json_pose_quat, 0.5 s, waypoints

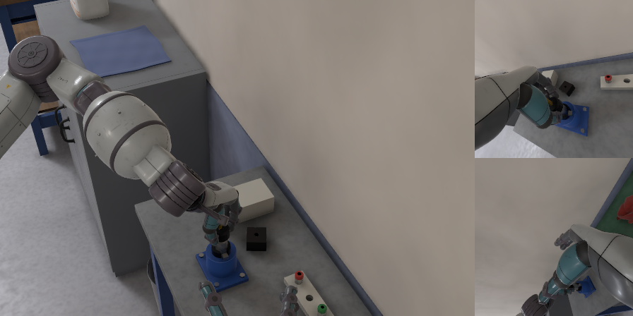R 691 -182 361, 23 96 17, 92 -16 -36, 119, tips 21 -14 152, 30 130 154, 6 130 155. L 747 148 142, 0 0 -100, -75 -66 0, 32, tips 22 -31 153, 34 -84 155, 8 -84 154. Base. Camera 491 -685 1123, 25 71 -66, 94 -34 0
{"right": {"position": [0.691, -0.182, 0.361], "rotation": [0.576, -0.570, -0.298, -0.504], "gripper": 0.119, "thumb": [0.021, -0.014, 0.152], "index": [0.030, 0.130, 0.154], "middle": [0.006, 0.130, 0.155]}, "left": {"position": [0.747, 0.148, 0.142], "rotation": [0.001, -0.911, 0.413, 0.003], "gripper": 0.032, "thumb": [0.022, -0.031, 0.153], "index": [0.034, -0.084, 0.155], "middle": [0.008, -0.084, 0.154]}, "base": [0.000, 0.000, 0.000]}

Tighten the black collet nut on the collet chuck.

{"right": {"position": [0.691, -0.182, 0.362]}, "left": {"position": [0.746, 0.148, 0.142], "rotation": [-0.003, -0.615, 0.788, 0.001], "gripper": 0.017, "thumb": [0.023, -0.049, 0.148], "index": [0.033, -0.074, 0.152], "middle": [0.008, -0.075, 0.151]}}
